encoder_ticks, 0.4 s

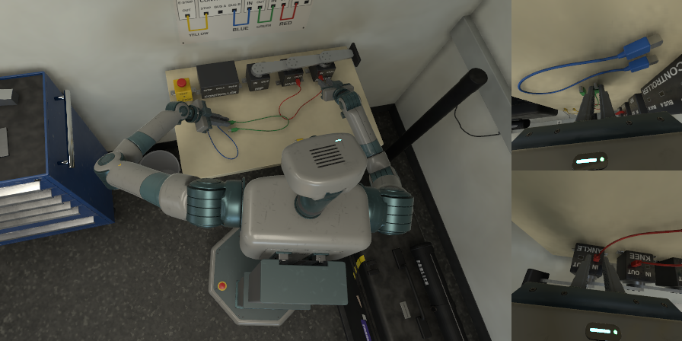R joints 27 24 -28 90 21 -51 14, 785 -214 64, 77 20 -61, -26 97 0, 28. L joints 30 52 -53 95 96 -45 -58, 572 218 23, 22 -71 -67, 95 30 0, 12. Torso joints 852. Base. Camera -160 185 1395, 35 -7 -93, 2 -100 8
2352,2319,1729,3070,2291,1466,2209,28,2387,2645,1447,3133,3140,1537,1383,12,852,0,0,2048

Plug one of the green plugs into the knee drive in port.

2312,2449,1737,3255,2540,1420,2152,28,2386,2641,1447,3125,3141,1536,1375,0,852,0,0,2048
